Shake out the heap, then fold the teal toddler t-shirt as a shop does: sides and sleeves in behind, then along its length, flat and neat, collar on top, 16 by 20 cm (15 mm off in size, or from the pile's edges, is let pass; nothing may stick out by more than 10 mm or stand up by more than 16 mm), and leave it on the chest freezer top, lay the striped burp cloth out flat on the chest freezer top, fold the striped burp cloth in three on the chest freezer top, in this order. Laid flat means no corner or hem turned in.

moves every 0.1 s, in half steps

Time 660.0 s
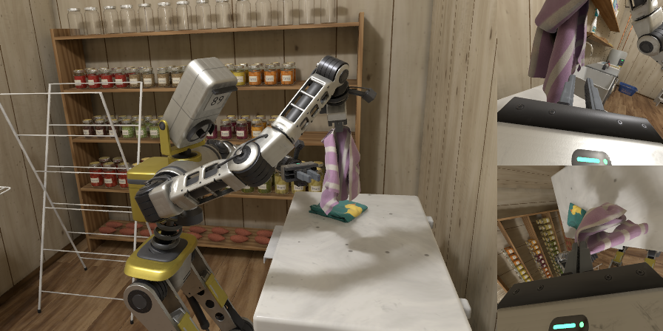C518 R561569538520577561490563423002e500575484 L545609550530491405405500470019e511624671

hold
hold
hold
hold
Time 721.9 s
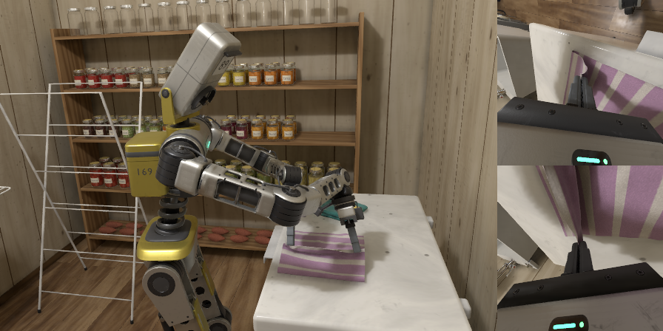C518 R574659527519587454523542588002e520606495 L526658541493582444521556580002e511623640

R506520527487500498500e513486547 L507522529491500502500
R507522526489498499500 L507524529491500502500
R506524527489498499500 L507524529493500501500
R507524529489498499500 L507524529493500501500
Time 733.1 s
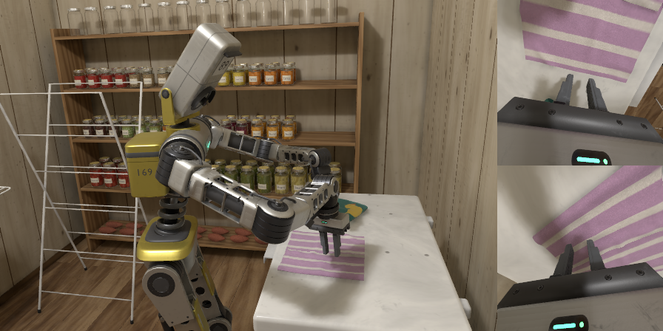C518 R556662533511599502419508558027e511605471 L560660589506599490403509524027e512614651

R480498499499470501500 L530494530497462503500
R481498512497468500500 L527498516497464503500
R479500527497464500500 L525502501499466501500
R480500537497462500500 L523504493499468501500
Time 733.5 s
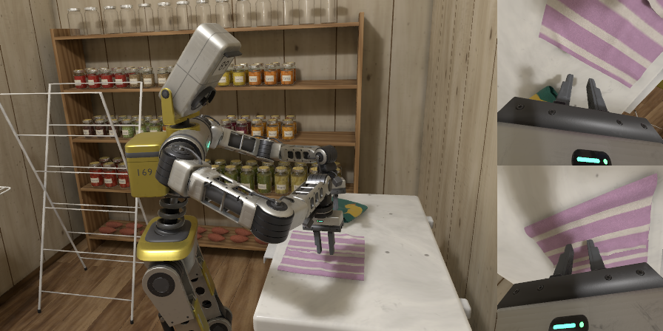C518 R552662534510599503409508540027e511605471 L566659592507599489400507500027e513613650

R479500540496462498500 L526502493499468501500
R480500537496462498500 L526502493499466501500
R480500537496462498500 L524502494499466501500
R480500537496462498500 L523504493497468500500
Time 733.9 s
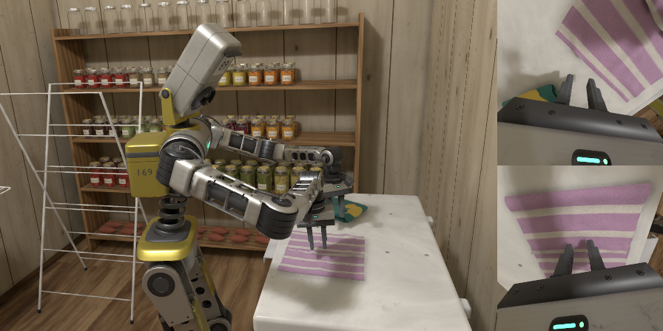C518 R547662544510599503401510508027e514604475 L571660591508599490404505472027e515613645

R478500538497462500500 L523504493497468500500
R480500537497464500500 L523504493499468501500
R481500536496464498500 L524502494499466501500
R480500537496462498500 L523502493497466503500
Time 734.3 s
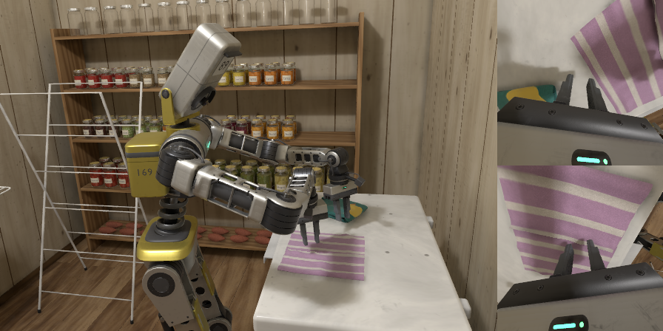C518 R543662551510599503402511484027e516604481 L576661589509599491412504453027e516613641

R480500537497462500500 L524502494497468503500
R480500537497462500500 L524502494499468501500
R480500537496462498500 L523502493497466500500
R480500537496462498500 L523504493497466500500
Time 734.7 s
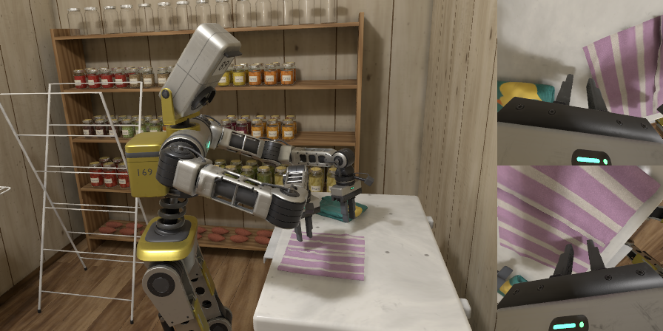C518 R538662560510599503412510454027e519604487 L582661588510599491428501430027e518612636

R481500539496462498500 L523504493499468501500
R491504543497464500500 L516506491500472500500
R500508548496464501500 L508508488500476500500
R504508553494466500500 L503510489500480500500
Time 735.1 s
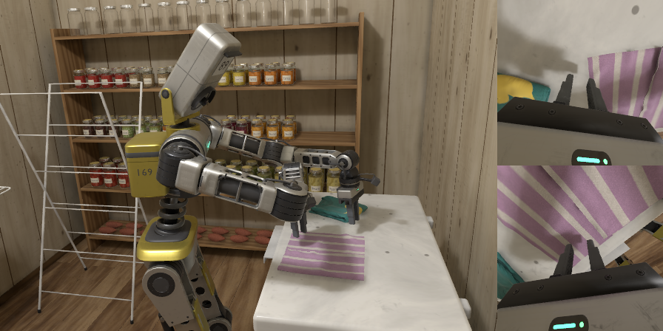C518 R536663569510599503428509431027e522603496 L585663586511599493445500416027e519611631

R506508554494466500500 L502510487500480500500
R504510553494464500500 L502510487500478500500e497510481
R506510551494464500500 L501510486500478500500
R506508551494464500500 L502510487500480500500
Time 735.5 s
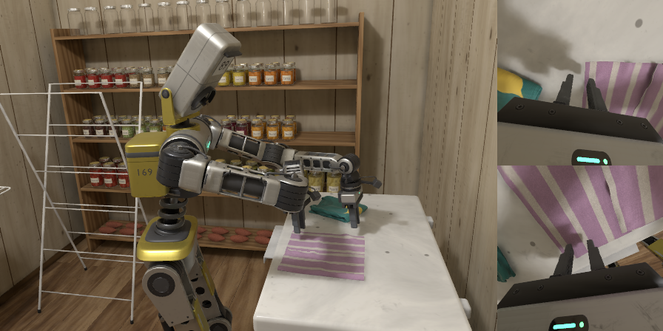C518 R537665579509600501446506416027e523603509 L585664583512599494457500410027e519613627

R507508553494466500500 L504508486500480497500
R506510554496466501500 L502508487500478497500
R504508550496466501500 L501508489500480500500
R503504530497478500500 L502506493500488500500
